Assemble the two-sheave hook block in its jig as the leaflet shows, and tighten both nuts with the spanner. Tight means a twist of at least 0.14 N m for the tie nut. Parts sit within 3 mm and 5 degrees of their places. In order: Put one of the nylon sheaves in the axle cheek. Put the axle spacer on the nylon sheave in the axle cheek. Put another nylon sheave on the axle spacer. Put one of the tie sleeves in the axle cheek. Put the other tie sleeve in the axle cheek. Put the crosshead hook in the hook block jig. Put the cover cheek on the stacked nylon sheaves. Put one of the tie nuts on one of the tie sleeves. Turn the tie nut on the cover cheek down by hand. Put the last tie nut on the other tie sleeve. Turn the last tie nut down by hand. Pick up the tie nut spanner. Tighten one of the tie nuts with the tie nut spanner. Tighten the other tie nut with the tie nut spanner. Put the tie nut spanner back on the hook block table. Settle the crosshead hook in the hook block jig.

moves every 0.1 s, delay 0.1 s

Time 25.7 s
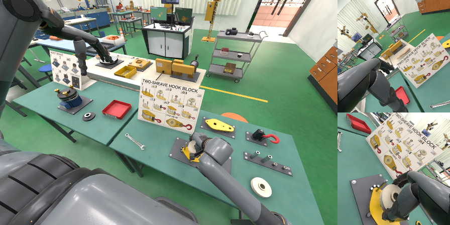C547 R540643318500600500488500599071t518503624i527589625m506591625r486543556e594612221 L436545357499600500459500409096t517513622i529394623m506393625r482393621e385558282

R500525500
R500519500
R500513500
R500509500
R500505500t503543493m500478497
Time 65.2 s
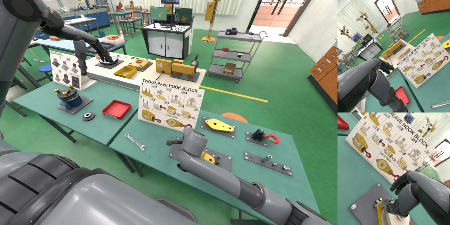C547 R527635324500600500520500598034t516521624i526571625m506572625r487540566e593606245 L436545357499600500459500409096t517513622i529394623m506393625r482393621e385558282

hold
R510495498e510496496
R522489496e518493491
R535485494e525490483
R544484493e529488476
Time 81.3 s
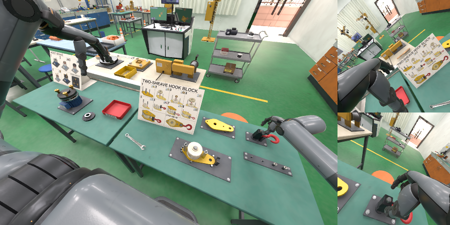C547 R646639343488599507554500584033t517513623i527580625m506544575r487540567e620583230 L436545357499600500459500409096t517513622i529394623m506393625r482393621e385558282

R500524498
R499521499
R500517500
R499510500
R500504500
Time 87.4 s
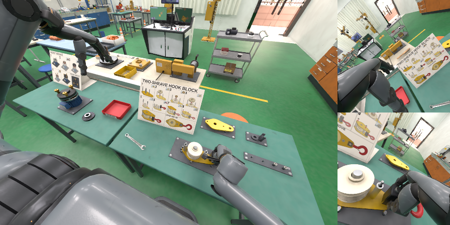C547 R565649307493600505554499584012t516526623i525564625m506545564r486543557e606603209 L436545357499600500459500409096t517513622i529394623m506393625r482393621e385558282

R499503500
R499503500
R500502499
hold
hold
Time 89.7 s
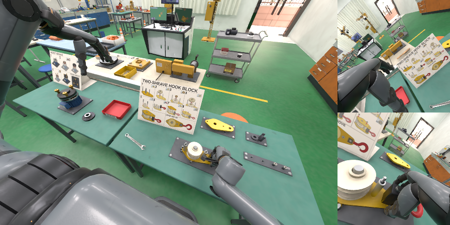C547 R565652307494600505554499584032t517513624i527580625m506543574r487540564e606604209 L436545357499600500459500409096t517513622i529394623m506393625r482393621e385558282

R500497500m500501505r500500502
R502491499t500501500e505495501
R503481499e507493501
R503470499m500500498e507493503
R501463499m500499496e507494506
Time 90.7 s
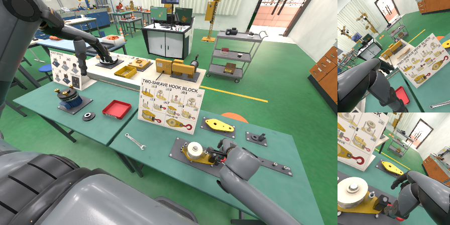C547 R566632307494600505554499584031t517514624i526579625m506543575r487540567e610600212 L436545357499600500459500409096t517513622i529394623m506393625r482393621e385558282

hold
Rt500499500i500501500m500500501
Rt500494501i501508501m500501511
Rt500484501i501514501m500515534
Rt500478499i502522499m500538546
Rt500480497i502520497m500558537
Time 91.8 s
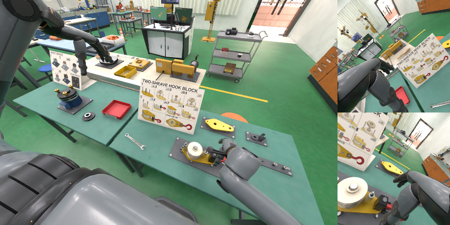C547 R566632307494600505554499584096t516487622i529606623m506605624r487540567e610600212 L436545357499600500459500409096t517513622i529394623m506393625r482393621e385558282

R505499513500499500500
R509498525500498499500
R514498537499497499500
R517498545499496499500e502493533
R519498548499496498500
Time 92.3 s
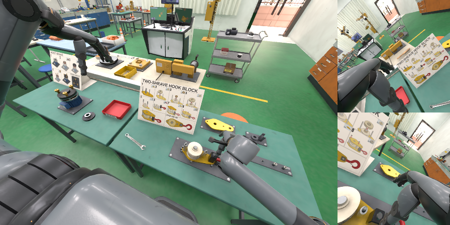C547 R572631321495600504551499586096t516487622i529606623m506607625r487540567e611598223 L436545357499600501459500409096t517513622i529394623m506393625r482393621e385558282

R519499549499496498500
R519499549500496498500
R519500549500496498500
R519503549500496499500e494489534
R518507549500496499500e492488534
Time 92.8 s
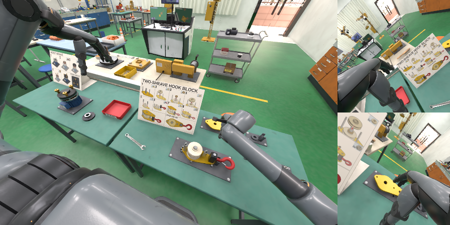C547 R583631348498600501544500590096t516487622i529606623m506607625r487540567e608594241 L436545357499600501459500409096t517513622i529394623m506393625r482393621e385558282

R517513545500496498500
R515516539500497498500
R511515529500498499500
R507510518
R504505508501499499500
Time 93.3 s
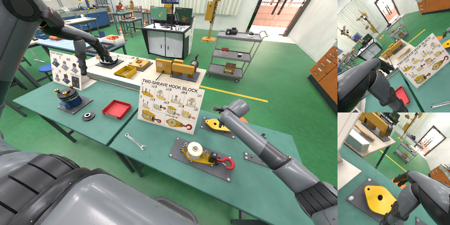C547 R590638365499600499540501592096t516487622i529606623m506607625r487540567e602590255 L436545357499600500459500409096t517513622i529394623m506393625r482393621e385558281

hold
hold
hold
hold
hold
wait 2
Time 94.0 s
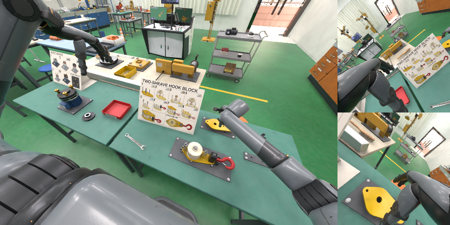C547 R590638366500600500539500592096t516487622i529606623m506607625r487540567e602590255 L436545357499600500459500409096t517513622i529394623m506393625r482393621e385558282

hold
R502512500
R503525500
R502532500
R501530500
R501525500
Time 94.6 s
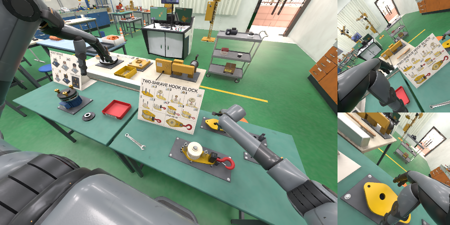C547 R591650366500600500539500592096t516487622i529606623m506607625r487540567e599594255 L436545357499600500459500409096t517513622i529394623m506393625r482393621e385558282

R500518500
R500510500
R500504499500501500500
hold
R500500500
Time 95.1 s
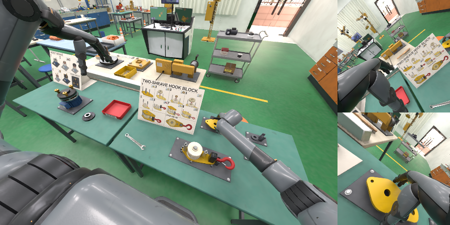C547 R592655366500600500540500592096t516487622i529606623m506607625r487540567e597595255 L436545357499600500459500409096t517513622i529394623m506393625r482393621e385558282

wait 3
Rt500512502i499490502m500495500
hold
Rm500495500
Rt500506500i500499500m500495500
Rt501500500m500495500
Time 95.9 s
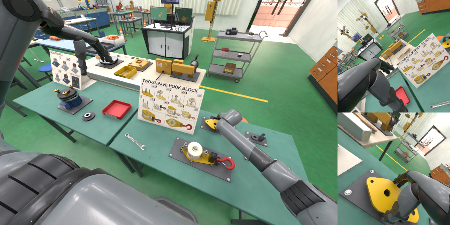C547 R592655366500600500540500592086t516498623i528599625m506601624r487540567e597595255 L436545357499600500459500409096t517513622i529394623m506393625r482393621e385558282

Rm500495500
Rt500499500m500495500
Ri500499500m500495500
Rm500495500
Rt500502500i500498500m500499500
Rt501517502i499491502m500493500r500500499
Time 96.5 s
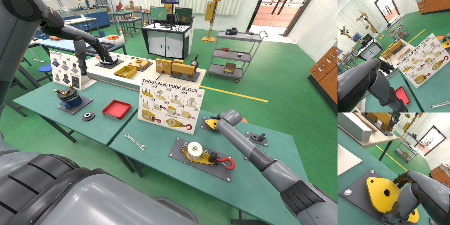C547 R592655366500600500540500592083t517497623i528600624m506594624r487540567e597595255 L436545357499600500459500409096t517513622i529394623m506393625r482393621e385558282

Rt501533499i499483502m500485499r500500497
Rt503546495i498476502m500478497
Rr500500497
Rt504544494i498475501m500477497r500500497
Ri498475501r500500497
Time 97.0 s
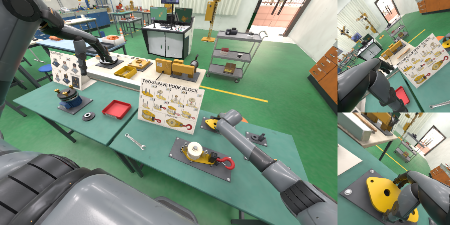C547 R592655366500600500540500592078t516501624i528598625m506593624r487540563e597595255 L436545357499600500459500409096t517513622i529394623m506393625r482393621e385558282

Ri498475501r500500497
hold
R500497500i498476501m500478497r500501497
R500493500
R498486498e507495498
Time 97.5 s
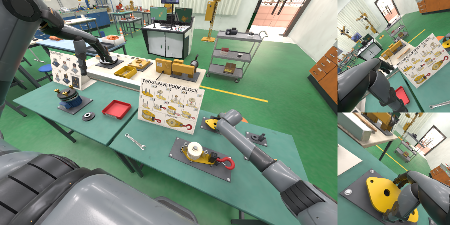C547 R592655366500600499540501592078t516501624i528598625m506593625r487541558e597595255 L436545357499600500459500409096t517513622i529394623m506393625r482393621e385558281

R494478495i498476501r500501498e510494496
R487475487
R476476476
R468479468
R465480465
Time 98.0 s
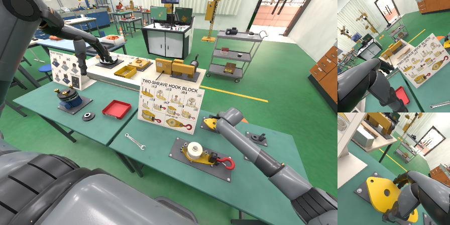C547 R582645357500600500540500592078t516501624i528598625m506593625r486542557e602596248 L436545357499600500459500409096t517513622i529394623m506393625r482393621e385558281

R465481465e505506483
R465481464e504505485
R465482465e501506488
R465482465e499507490
R465482466e497507492
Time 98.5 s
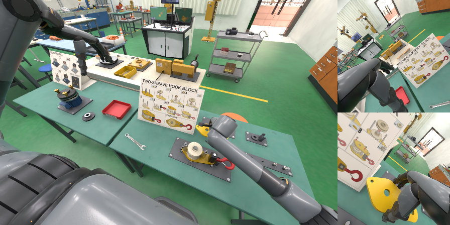C547 R563636339500600500540499592078t516501624i528598625m506593625r486542556e603600240 L436545357499600500459500409096t517513622i529394623m506393625r482393621e385558281

R467483467e495508494
R471485471e495507497
R478488478e496505499
R486492487e497503500
R494495495e498501501
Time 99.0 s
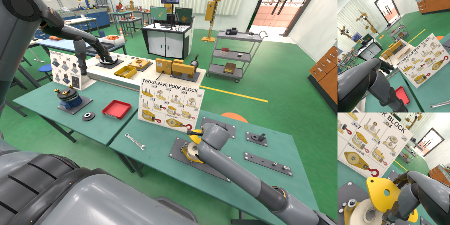C547 R550631326500600500540500592078t516501624i528598625m506593625r486542556e601603238 L436545357499600500459500409096t517513622i529394623m506393625r482393621e385558282

hold
hold
hold
R496498490t505544494r500501500
R492498481
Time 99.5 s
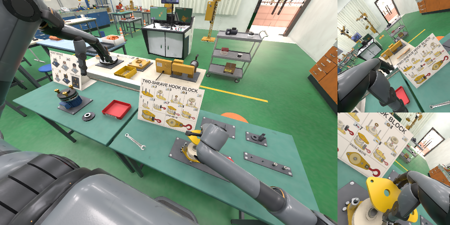C547 R549631324500600500540500592078t516501624i528598625m506593625r486542556e600603238 L436545357499600500459500409096t517513622i529394623m506393625r482393621e385558281

R490499475499500499500
R491499477
R494505484
R498508494500501499500
R499508499
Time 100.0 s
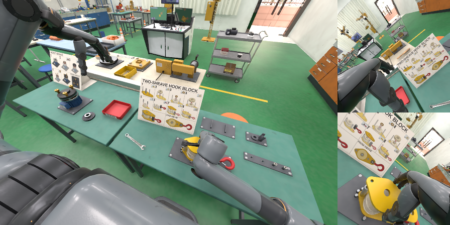C547 R546633315502600499540500591078t517501624i528598625m506592625r486543556e600606233 L436545357499600500459500409096t517513622i529394623m506393625r482393621e385558282

R499505500500500500500e502499500
R499504499
R500503499
R500501499
hold
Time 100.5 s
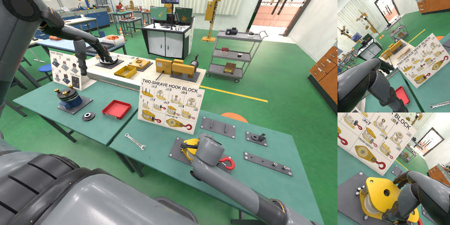C547 R545636315502600499540500592078t517501624i528598625m506593625r486543556e600606233 L436545357499600500459500409096t517513622i529394623m506393625r482393621e385558282

hold
hold
hold
hold
R500501499
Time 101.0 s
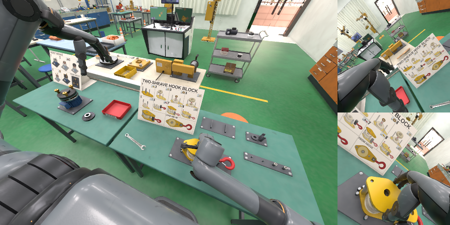C547 R545637315502600499540500592078t517501624i528598625m506593625r486543556e600606233 L436545357499600500459500409096t517513622i529394623m506393625r482393621e385558281

R500504499
R500505499
R499504500
R499502500
hold
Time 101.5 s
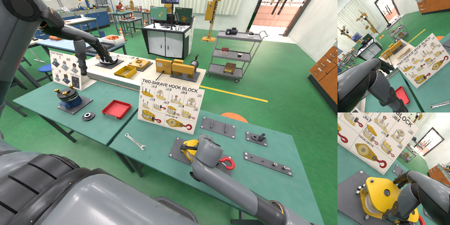C547 R545639316502600499540500592078t516501624i528598625m506593625r486543556e600606232 L436545357499600500459500409096t517513622i529394623m506393625r482393621e385558282

R500500499
hold
R499501499t504534498i499482502m500483499
Rt501512501i500494501m500494500
Rt500499500i500501500m500501500
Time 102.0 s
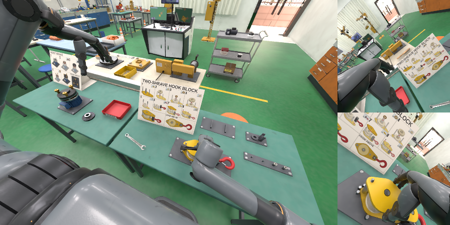C547 R545640315502600499540500592079t516501624i528598625m506593625r486543556e600606232 L436545357499600500459500409096t517513622i529394623m506393625r482393621e385558282

R500500500i500501500m500501500
Rt500498500i500501500m500501500
Rt500498500i500502500m500502500
Rt501496500m500507500r500499502
Rt501490498i501505499m500513499r500499505
Rm500510499r500499505
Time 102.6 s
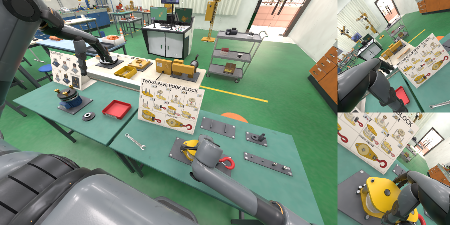C547 R545640315502600499540500592092t516494623i529603624m506602625r487542558e600606232 L436545357499600500459500409096t517513622i529394623m506393625r482393621e385558282

Rm500506500r500499505
Rr500499505
Rr500499504
Rm500499500r500499503
hold
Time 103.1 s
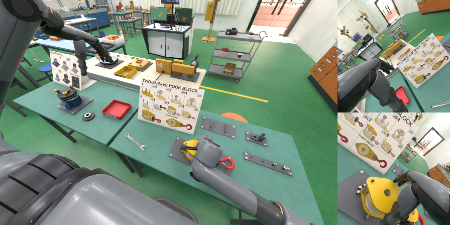C547 R545640315502600499540500591096t516487622i529606623m506607625r487540566e600606232 L436545357499600500459500409096t517513622i529394623m506393625r482393621e385558282

hold
Rr500500501
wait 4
R500499500
R500492500
R500483500
R500474500
R500472499e502495510
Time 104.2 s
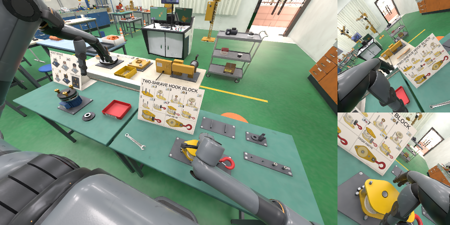C547 R545633316502600499540500591096t516487622i529606623m506607625r487540567e600606234 L436545357499600500459500409096t517513622i529394623m506393625r482393621e385558282

R500482499
R500493500
R500499500
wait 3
Rm500488501
Rm500456488
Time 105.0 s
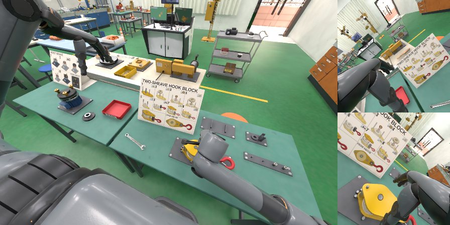C547 R545628315502600499540500591096t516487622i529606623m506606625r487540567e600605235 L436545357499600500459500409096t517513622i529394623m506393625r482393621e385558282

Rm500441465
Ri500499500m500455455
Rm500479465
hold
Rm500498493
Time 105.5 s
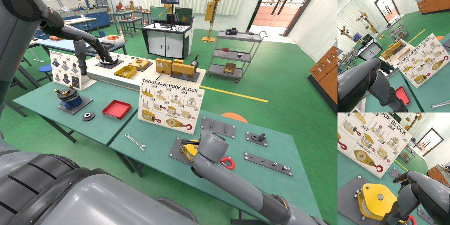C547 R545628315502600499540500591071t516487622i529605623m506545581r487540567e600605235 L436545357499600500459500409096t517513622i529394623m506393625r482393621e385558282

Rm500499495
R503500500t500510502i499491502
R513501498500499500500t500516502i498486502
R525502496500498500500t500517497i498484497
R539503495501497500500t500513493i499488494
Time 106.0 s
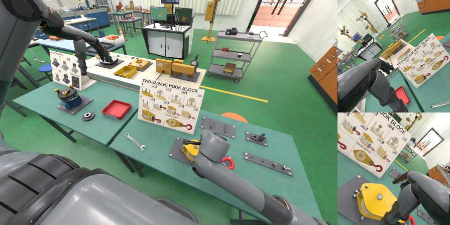C547 R549629315502600499540500592054t516498624i528594625m506544575r487540567e604603231 L436545357499600500459500409096t517513622i529394623m506393625r482393621e386558282

R547503494501497500500t501512486i500489487
R552502493501497500500t500511487i499489487e528475460
R553501493501497500500t500511491i499489490e527471460
R553500493501497500500t500511496i499490496e523469461
R552500493501496500500e518468463
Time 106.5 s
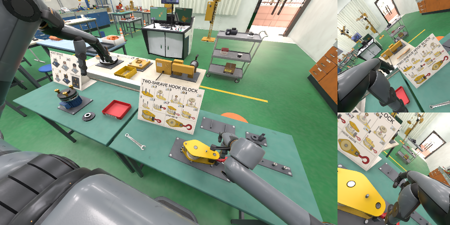C547 R575630311502600501534499594025t517518608i527575609m506544575r487540567e617590211 L436545357499600500459500409096t517513622i529394623m506393625r482393621e385558282

R553500493501496500500t500503500i499495500e515465466
R553501493501497500500t500501500i500496500e512465470
R553501493501497500500
R553500493501497500500t500502500
R553500493501497500500t500501500
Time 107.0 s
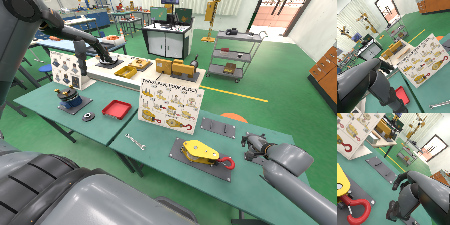C547 R603630307501600502527497596016t517523608i526567609m506544575r487540567e623572195 L436545357499600500459500409096t517513622i529394623m506393625r482393621e385558282

R553501493501497500500t501504499i500495498m500500499r500500499
R553503493501496500500t500501500i500499500m500500501r500499500
R551507494501496500500t500503499i500497499m500500499r500500499
R549516494501497500500t499500500i500503501m500500501r500500501
R545525494501498500500
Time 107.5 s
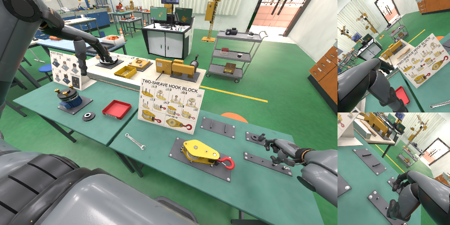C547 R631632303501600504521496598011t518527607i526564608m506544574r487540566e625559191 L436545357499600500459500409096t517513622i529394623m506393625r482393621e385558282

R538532495500498500500i500502501
R530534496500498499500
R522528498
R514519498501499500500r500500499
R507509499
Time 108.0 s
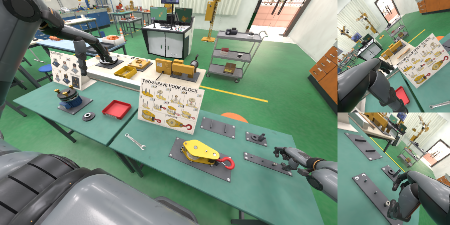C547 R648647301501600505517495598012t517526607i526566609m506544575r487540567e625565195 L436545357499600500459500409096t517513622i529394623m506393625r482393621e385558282

hold
hold
R500501500
R500509500
R499517499
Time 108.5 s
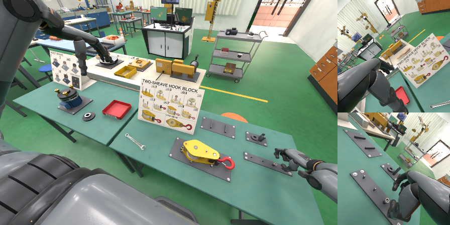C547 R649650301500600505517495598012t517526607i526566609m506544575r487540566e625567196 L436545357499600500459500409096t517513622i529394623m506393625r482393621e385558282

R500518499
R500515500
R500511500
R499509500
R500505500
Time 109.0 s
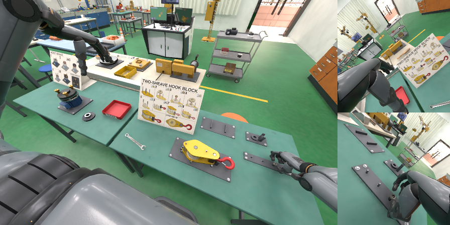C547 R649658301500600505517495598012t517526607i526566609m506544575r487540566e623572197 L436545357499600500459500409096t517513622i529394623m506393625r482393621e385558282

hold
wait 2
Rt500504501i499495500
hold
Rt500504500i499495500
Rt500503500i499495500
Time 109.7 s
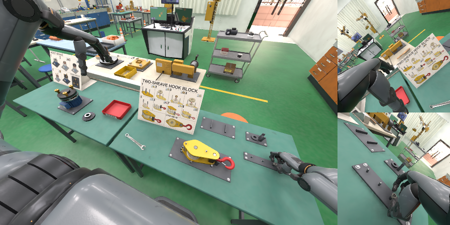C547 R649658301501600505517495598007t517529608i525562609m506544575r487540566e623573197 L436545357499600500459500409096t517513622i529394623m506393625r482393621e385558282

Ri499495500
Ri499495500
Rt500502500i499494500
Rt501500499i500499499m500500499
Rt501502498i500498498m500500497r500500498
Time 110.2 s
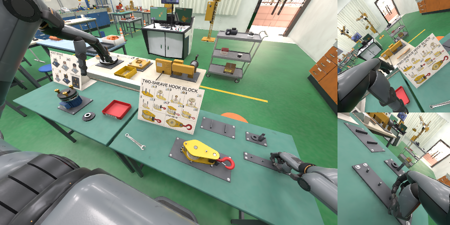C547 R649658301501600505517495598002t517531608i525556610m506544575r487540566e623573197 L436545357499600500459500409096t517513622i529394623m506393625r482393621e385558282

Rr500500497
Rt501505498i500496498m500500497
Rt500504499m500500497r500500497
Rm500500497r500500497
Rm500500497
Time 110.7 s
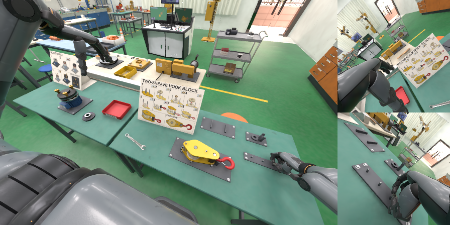C547 R649658301501600505517495598002t517532607i525556609m506544571r487540563e623573197 L436545357499600500459500409096t517513622i529394623m506393625r482393621e385558282

R500498500m500500497r500501498
R500495500
R500490500500499500500
R498484500
R492475501500496499500
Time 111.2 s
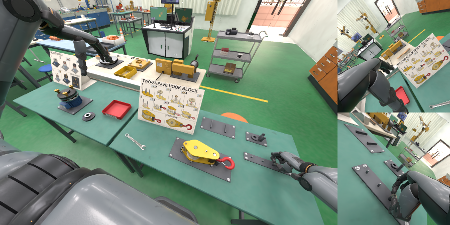C547 R649655301501600505516495599001t516532607i525556609m506544567r487541560e624570196 L436545357499600500459500409096t517513622i529394623m506393625r482393621e385558282

R482466503499491500500
R473460505499487500500
R466459505500485500500
R460465506500481500500
R456474507499477500500
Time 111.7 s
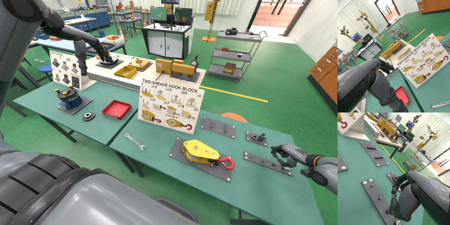C547 R636636303501600505496495600001t516532607i525556609m506544567r487541560e626555195 L436545357499600500459500409096t517513622i529394623m506393625r482393621e385558282

R451484509499474500500
R447492510499473500500
R446497510500472500500
R445499510500472500500
R445500510500473500500e501521525
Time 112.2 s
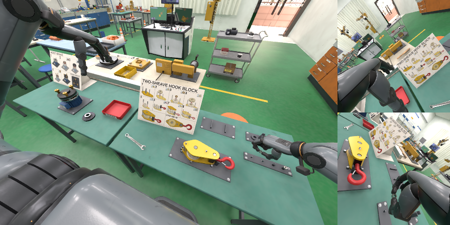C547 R609631308500600504450496586001t516532607i525556609m506544567r487541560e627560202 L436545357499600500459500409096t517513622i529394623m506393625r482393621e385558282

R445500510499473499500e500521529
R445499510499472499500e498522533
R445499509499473500500
R446499509500473500500
R446500509500473500500
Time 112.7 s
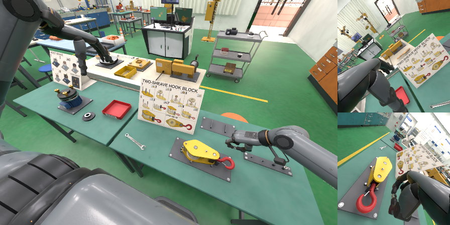C547 R580631314499600502414498551001t516532607i525556609m506544567r487541560e626572221 L436545357499600501459500409096t517513622i529394623m506393625r482393621e385558282

R446499510499473500500
R445499510499473499500
R445500510500473499500
R445501509500473500500
R447502508500474500500
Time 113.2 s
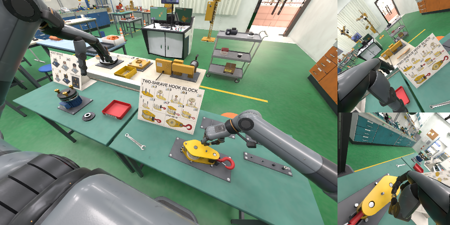C547 R550631319499600501400499503001t516532607i525556609m506544567r487541560e615580247 L436545357499600500459500409096t517513622i529394623m506393625r482393621e385558282

R449505508500475499500
R456506507500479499500e468500540
R468505506500484500500
R481503503500491500500
R492502501500496500500
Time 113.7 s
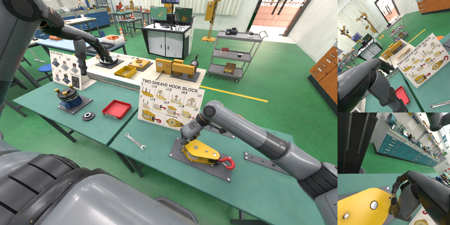C547 R528633323500600500406500465001t516532607i525556609m506544567r487541560e601581265 L436545357499600500459500409096t517513622i529394623m506393625r482393621e386558281

hold
hold
hold
hold
hold
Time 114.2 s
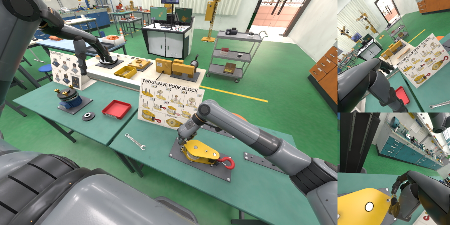C547 R527634324500600500407500463001t516532607i525556609m506544567r487541560e600581265 L436545357499600500459500409096t517513622i529394623m506393625r482393621e385558282

Re505485504
R500500499e508471509
Re508463511
Re505463511
R501500500e502462511
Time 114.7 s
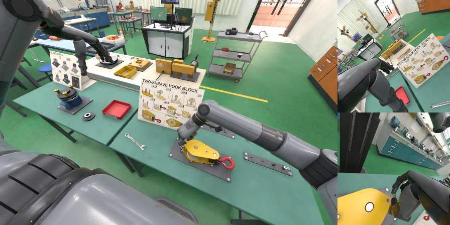C547 R527634324500600500407500463001t516532607i525556609m506544567r487541560e602567270 L436545357499600500459500409096t517513622i529394623m506393625r482393621e385558282

Re498464511
Re496468510
hold
hold
hold
